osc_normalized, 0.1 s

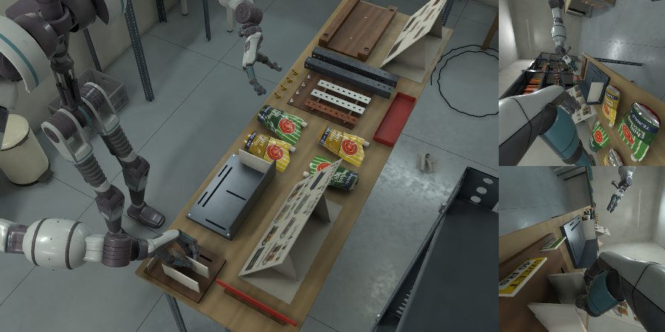R 698 -321 62, 71 7 -70, 0 99 10, 0, tips 22 49 153, 30 67 154, 6 70 154. L 593 396 207, 76 -1 -65, 0 100 -1, 119, tips 21 14 152, 30 -130 154, 6 -130 154. Base. Camera 1216 -812 1499, -30 51 -81, 87 50 -1

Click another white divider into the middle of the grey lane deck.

[0.000, 0.000, 0.000, 0.000, 0.000, 0.000, 1.00, 0.000, 0.000, 0.000, 0.000, 0.000, 0.000, 0.002, -0.008, -0.004, 0.000, 0.000, 0.000, 0.000, 0.000, 0.000, -1.00, 0.000, 0.000, 0.000, 0.000, 0.000, 0.000, 0.000, 0.000, 0.000, 0.000, 0.000, 0.000]
